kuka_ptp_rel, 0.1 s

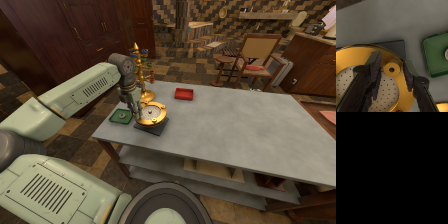R joints -74 103 76 107 73 99 -4, 661 142 119, 0 0 -100, 54 84 0, 33. Torso joints 591. Base. Head -3 44. Camera 238 -4 524, 72 -4 -69, -5 -100 0

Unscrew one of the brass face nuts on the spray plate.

PTP_REL {A1 -0.31, A2 1.16, A3 0.87, A4 0.12, A5 -0.66, A6 -1.19, A7 13.05}
